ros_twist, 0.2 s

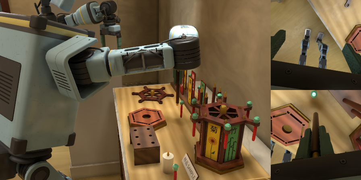R 502 -335 231, 0 -1 -100, 28 -96 1, 14. L 491 87 330, 0 0 -100, 0 -100 0, 110. Base. Camera -462 -937 683, 68 61 -40, 66 -75 -3

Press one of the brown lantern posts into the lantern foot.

right_twist: {linear: {x: -0.149, y: 0.170, z: 0.001}, angular: {x: 0.00, y: 0.00, z: 0.00}}
right_gripper: {position: 0.000}
left_twist: {linear: {x: 0.000, y: 0.000, z: 0.000}, angular: {x: 0.00, y: 0.00, z: 0.00}}
left_gripper: {position: 0.110}
cmd_vel: {linear: {x: 0.000, y: 0.000}, angular: {z: 0.00}}
